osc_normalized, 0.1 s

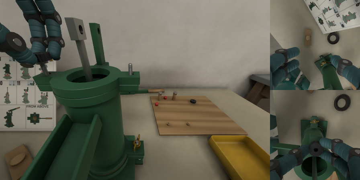R 335 132 291, 2 -1 -100, 100 10 2, 15, tips 0 -17 144, 12 15 146, -12 15 146. L 395 334 373, 0 0 -100, 82 -57 0, 52, tips 0 35 145, 12 -33 146, -12 -35 146. Base. Head 0 30. Camera 199 0 310, 87 0 -50, 0 -100 0

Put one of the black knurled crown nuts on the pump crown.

[-0.001, -0.001, -0.017, 0.000, 0.000, 0.000, 0.99, 0.000, 0.000, 0.000, 0.000, 0.000, 0.000, 0.000, 0.000, 0.000, 0.000, 0.000, 0.000, 0.000, 0.000, 0.000, 0.18, 0.000, 0.000, 0.000, 0.000, 0.000, 0.000, 0.000, 0.000, 0.000, 0.000, 0.000, 0.000, 0.000, 0.000]
